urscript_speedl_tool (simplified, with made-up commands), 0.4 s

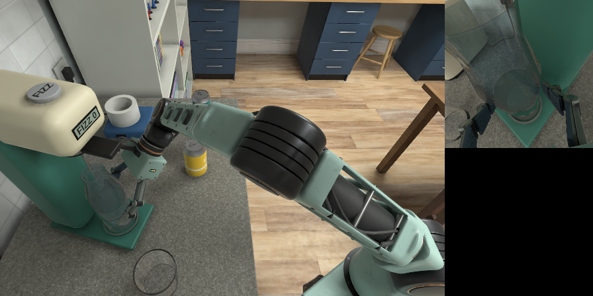R -268 595 332, -54 72 -44, -63 0 78, 99. Camera 693, 2 74 67, 100 -2 0

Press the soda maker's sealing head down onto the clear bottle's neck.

speedl(in_tool([-0.046, -0.026, -0.158, 0.00, -0.02, 0.01]), a=5)
rq_move(146)
